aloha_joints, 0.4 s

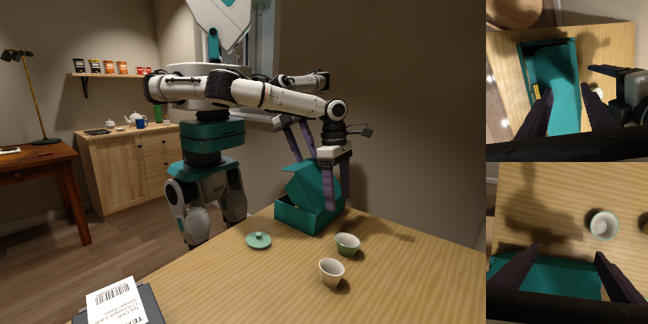R joints 91 -1 -107 50 -87 71 53, 616 -5 106, 20 0 -98, 0 -100 0, 96. L joints 95 23 -93 116 63 -89 4, 476 43 199, 50 0 -87, 87 0 50, 48. Torso joints 370. Base. Camera 835 -636 426, -66 68 -32, 72 70 0
[1.650, 0.401, -1.620, 2.025, 1.107, -1.552, 0.071, 0.37, 1.596, -0.015, -1.862, 0.881, -1.524, 1.237, 0.918, 0.75, 0.370, 0.000, 0.000, 0.000]

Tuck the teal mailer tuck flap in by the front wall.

[1.649, 0.402, -1.621, 2.025, 1.104, -1.551, 0.071, 0.37, 1.548, -0.003, -1.902, 0.954, -1.580, 1.171, 1.000, 0.75, 0.370, 0.000, 0.000, 0.000]
